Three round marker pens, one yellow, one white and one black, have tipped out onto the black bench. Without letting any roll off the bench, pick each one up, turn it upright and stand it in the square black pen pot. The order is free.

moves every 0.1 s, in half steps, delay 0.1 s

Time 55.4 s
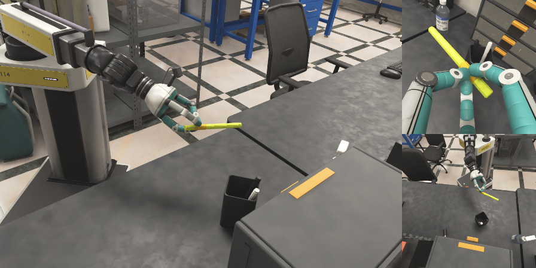C535 R506623437586539467460511409003t500493642i511502644m489502644e435599474

R528472465425466514500
R526476463423466514500
R524478463421468516500m521495487
R522482461419468518500i479495487
R522484461417468520500
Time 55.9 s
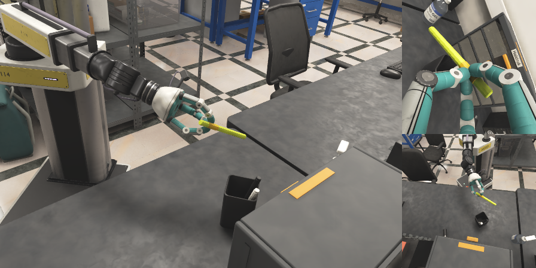C535 R512617428590530469486452413003t500493642i511502644m489502644e438599466

R520488459415468520500
R520490459413468522500
R516494461417472522500
R514496465425474520500
R511498473439480515500
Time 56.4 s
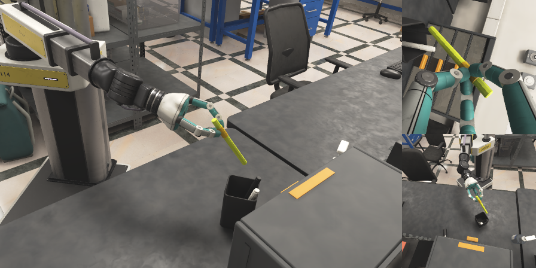C535 R517615418593526474519405473003t500493642i511502644m489502644e443599453

R507498480455484512500
R503500488474492507500
R500500494490496502500
hold
R500498500500500500500
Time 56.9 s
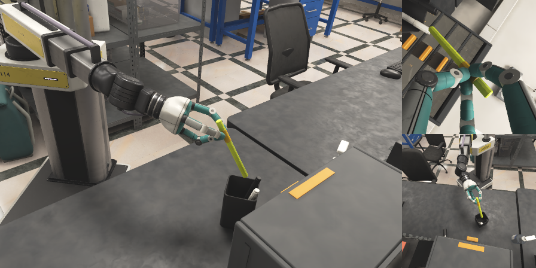C535 R518615415593526475526403496003t500493642i511502644m489502644e444599449

hold
R502506500500500502500t500503498
R506516500502500508500
R514528497507502514500
R520538497509502518500m522496487
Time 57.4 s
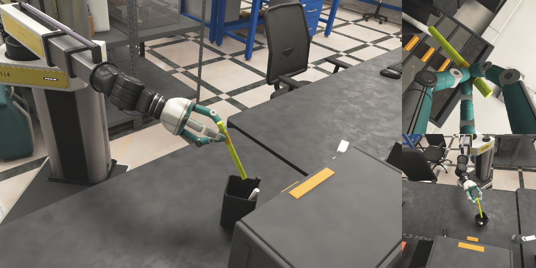C535 R520618415592530475530405494003t500493642i511502644m489502644e446599449

R526544495509502522500t500503499
R530548495507500526500
R532552492507500528500i478496486
R531554488507500530500
R531556488508500532500m522496486
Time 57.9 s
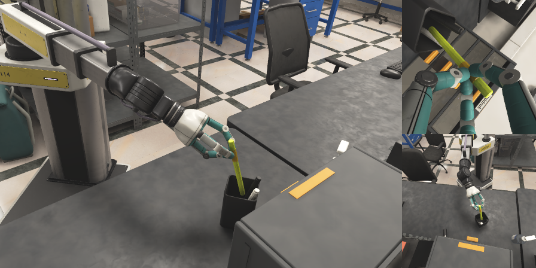C535 R527630413583551477550414488003t500493643i511502644m489502644e458599445

R532558490510500534500
R530556493510500534500
R530552493510500534500
R530548493508500532500
R528540493507500530500
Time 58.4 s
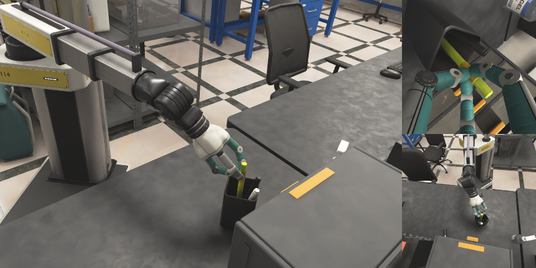C535 R534644411565574483572433482003t500493643i511502644m489502644e476599439

R522530493505500524500
R518520495505500518500
R512512497
R506506498502500504500
R500502500500500502500
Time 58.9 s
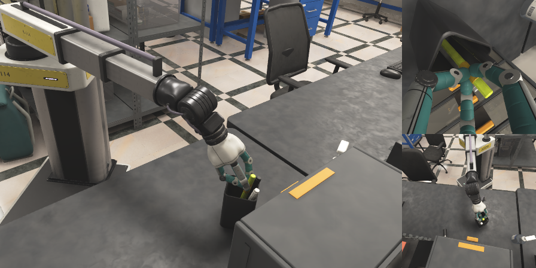C535 R538650410555582485580443479003t500493643i511502644m489502644e485599436

hold
hold
Rt500502499i483496490m517497490
R500498500500500498500t500501500i494499497m506499497
R500496500500500496500t500499500i501500500m499500500
R500496500
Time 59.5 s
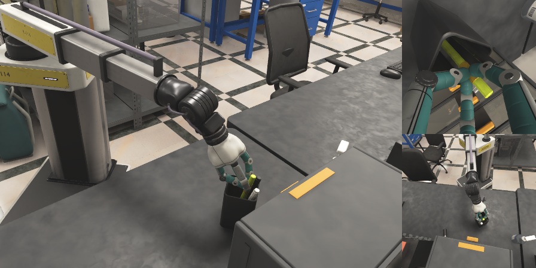C535 R538650410555582485580443480004t500493643i511502644m488502644e485599436

R500494500500500496500t500499500i501501500m499501500
R500492500498500492500t500494501i504504501m496504501
R498482500495500486500t500488503i507507502m493507502
R496470500493500478500t500485503i510509502m490509502
R492452504492500468500t500488502
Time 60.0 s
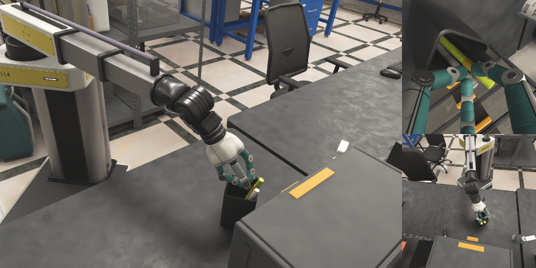C535 R538647410561577483575437481018t500484645i516507646m484507646e481599437

R487438511490500460500t500493501
R467434524488500459500m498502500
R446438535490500462500i501501500
R428448548493500470500t500499500m500501500
R423458554495500478500
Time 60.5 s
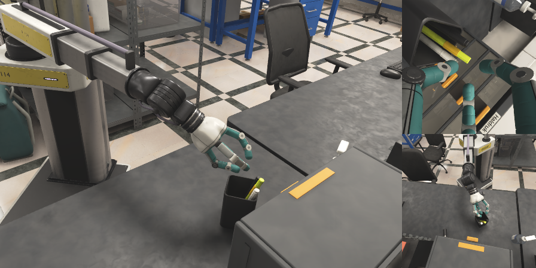C535 R530632415582553478551415487035t500475646i522512647m477512646e460599448

R425470556495500486500
R430478552498500490500
R442484543498500492500
R456490532498500494500
R477494517
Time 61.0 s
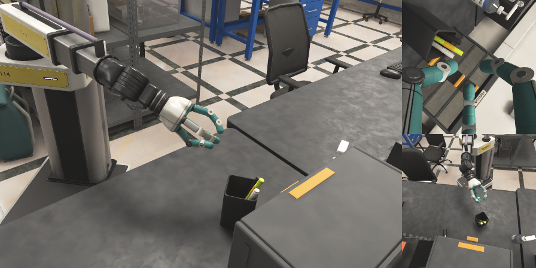C535 R513625427587543476542410490035t500474646i522512647m478513646e441599461

R492498506
hold
hold
hold
hold
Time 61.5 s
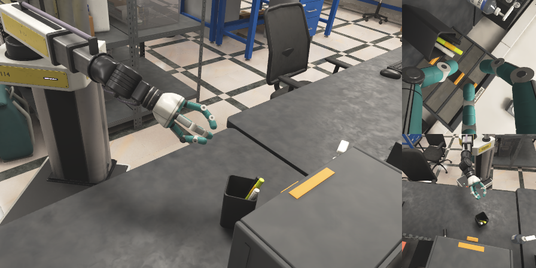C535 R511625429587542476541409490035t500474646i522512647m478513646e440599462

hold
hold
hold
hold
hold
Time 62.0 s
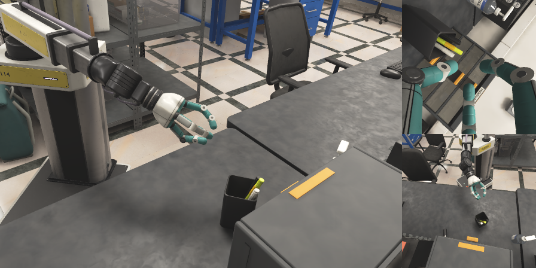C535 R511625429587542476541409490035t500474646i522512647m478513646e440599462

done
